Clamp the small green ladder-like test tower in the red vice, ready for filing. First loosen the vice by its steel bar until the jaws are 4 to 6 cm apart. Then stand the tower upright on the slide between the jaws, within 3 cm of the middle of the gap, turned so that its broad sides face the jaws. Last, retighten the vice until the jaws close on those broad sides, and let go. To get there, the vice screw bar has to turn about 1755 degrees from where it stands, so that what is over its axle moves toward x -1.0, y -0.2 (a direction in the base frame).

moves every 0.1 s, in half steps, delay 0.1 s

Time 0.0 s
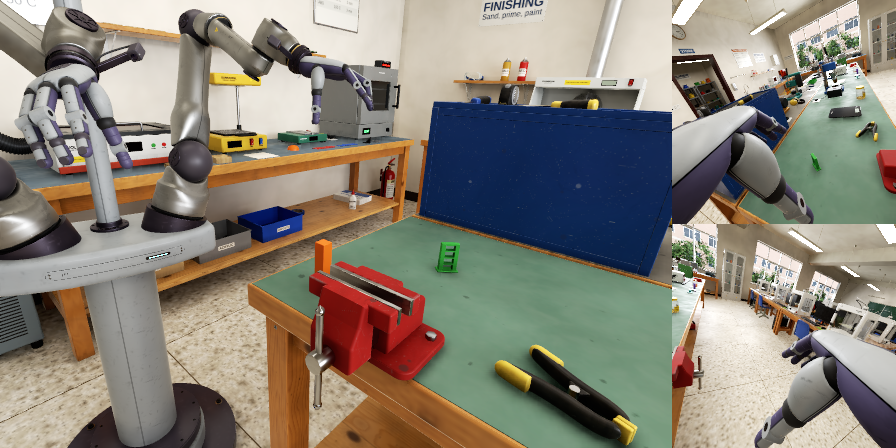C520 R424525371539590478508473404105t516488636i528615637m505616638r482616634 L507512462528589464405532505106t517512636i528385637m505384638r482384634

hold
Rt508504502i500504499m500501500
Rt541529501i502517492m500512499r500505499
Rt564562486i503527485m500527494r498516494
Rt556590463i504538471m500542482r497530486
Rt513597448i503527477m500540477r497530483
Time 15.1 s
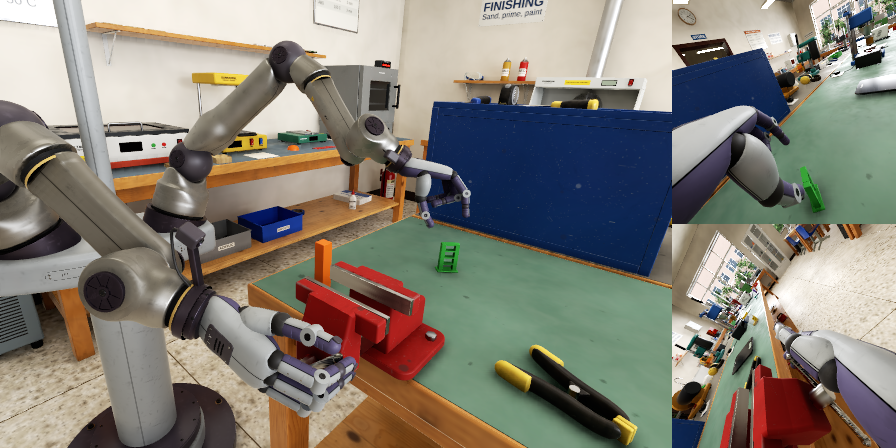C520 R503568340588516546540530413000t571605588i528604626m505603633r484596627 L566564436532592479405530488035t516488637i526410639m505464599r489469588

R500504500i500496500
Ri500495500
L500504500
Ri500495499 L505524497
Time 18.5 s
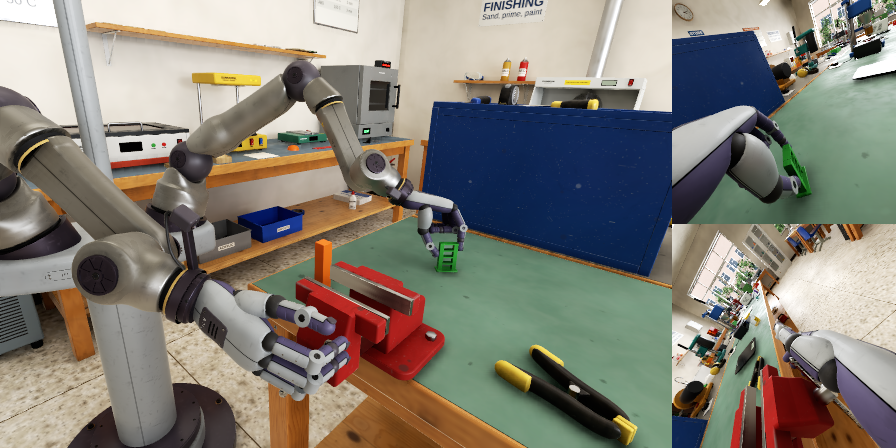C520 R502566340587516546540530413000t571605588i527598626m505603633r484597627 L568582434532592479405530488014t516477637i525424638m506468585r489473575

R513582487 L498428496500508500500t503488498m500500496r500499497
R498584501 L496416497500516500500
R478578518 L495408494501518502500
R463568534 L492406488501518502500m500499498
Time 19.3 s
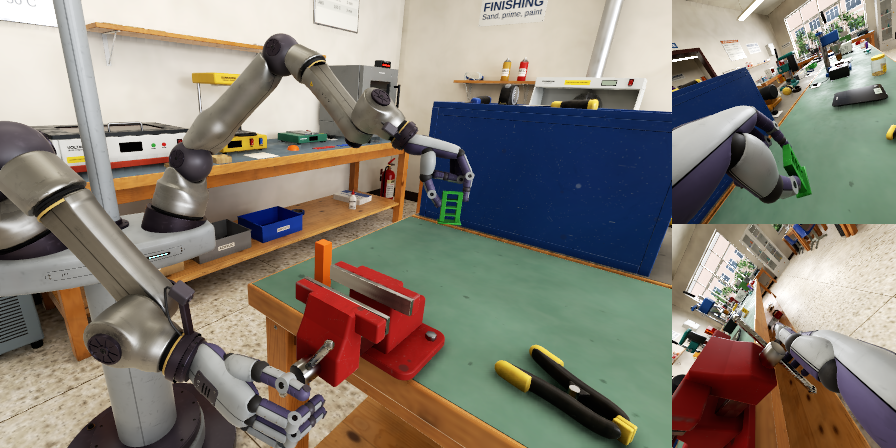C520 R494593347588516545539530413000t571605588i527598625m506603633r484597627 L564550428526593474404528507015t516477637i525425638m506468578r489472571

L446494424499516503500
L442496420501516502500
R500498500 L441498418501518502500
L442498420500518500500
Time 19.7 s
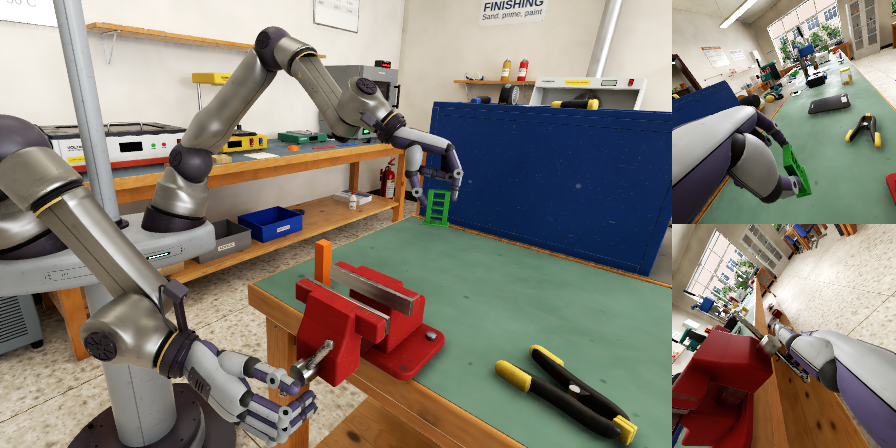C520 R493594348588516545539530413000t571605588i527598625m505603633r484597627 L552547412521593471406528519015t516477637i525425638m506468578r489472571

L441500418500518500500
L442498420499516503500
L442498420499516503500
L441498418501518502500
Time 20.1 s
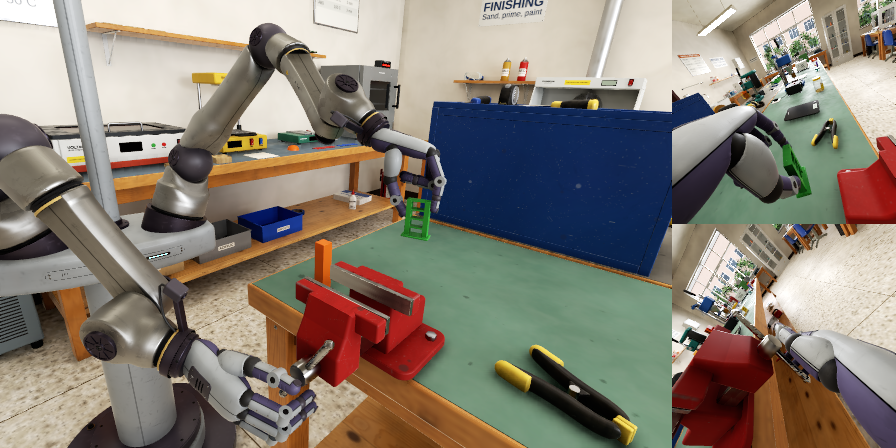C520 R493593349588516546540530413000t571605588i527598625m506603633r484597627 L538547395517593469409527531015t516477637i525425638m505468578r489472571

L442498420501518502500
L441496418498516501500
L441496418498516501500
L439498419501518502500
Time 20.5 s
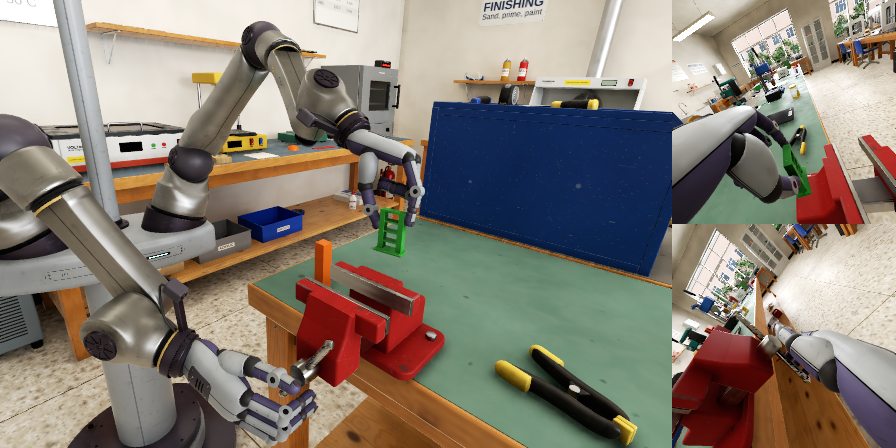C520 R493593348588516546540530413000t571605588i527598625m506603633r484597627 L525546377512594467413526542015t516477637i525425638m505468578r489472571

L442498420501518502500
L446498424500516500500
L468498454
L488498486498502501500
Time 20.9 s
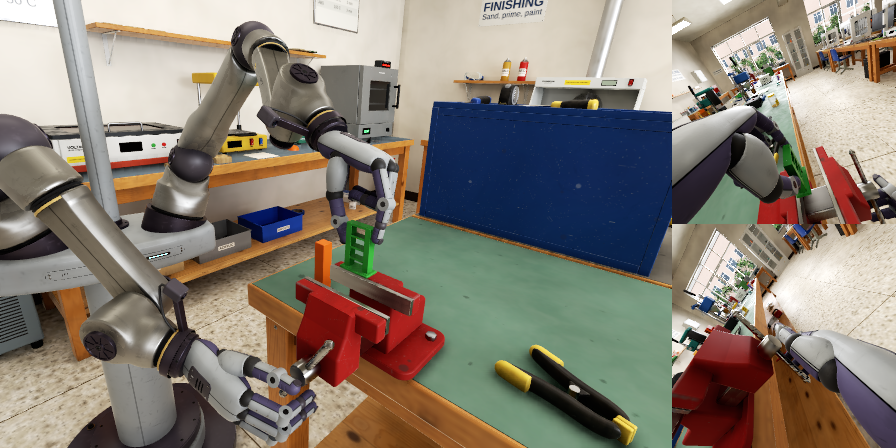C520 R493593348588516546539530413000t571605588i527598625m505603633r484597627 L512546359507594467419525554015t516477637i525425638m506468578r489472571

hold
hold
L506522499
L513544498
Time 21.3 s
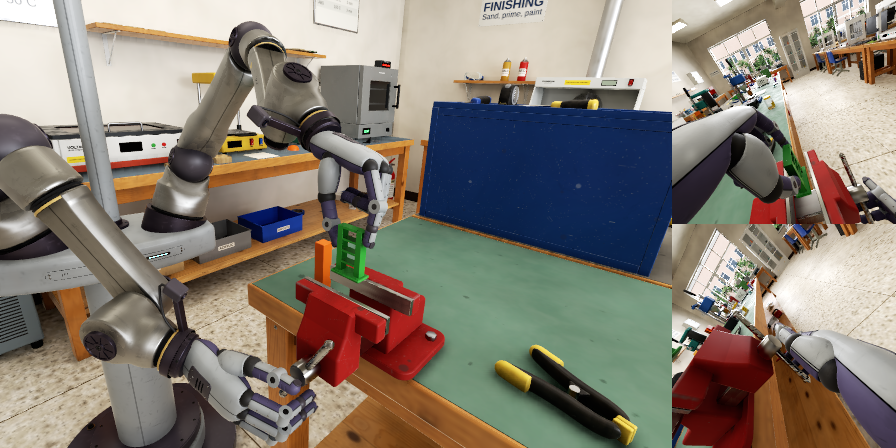C520 R493593348588516546540530413000t571605588i527598625m505603633r484597627 L510546357506594466420525554015t516477637i525425638m506468578r489472571

L510554497
L504552498
L502556499
L502550499
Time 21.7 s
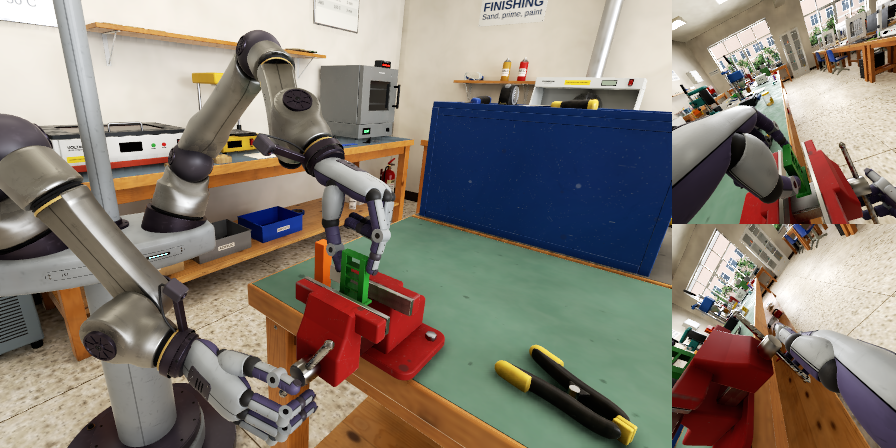C520 R493593348588516546540530413000t571605588i527598625m505603633r484597627 L512557357506594466420525554015t516477637i525425638m505468578r489472571

L500536500
L500520500
L501514502
L501512502
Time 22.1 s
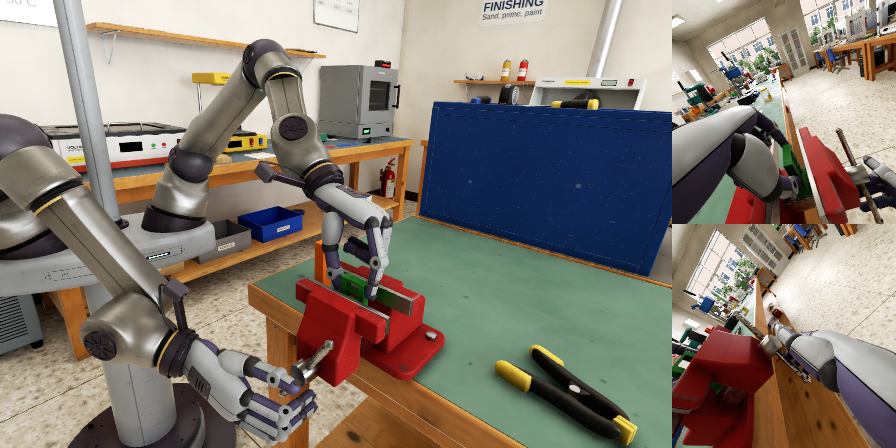C520 R493593348588516546540530413000t571605588i527598625m505603633r484597627 L512565357506594466420525554015t516477637i525425638m506468578r489472571

L500508500
hold
hold
Lt502492499i499508498
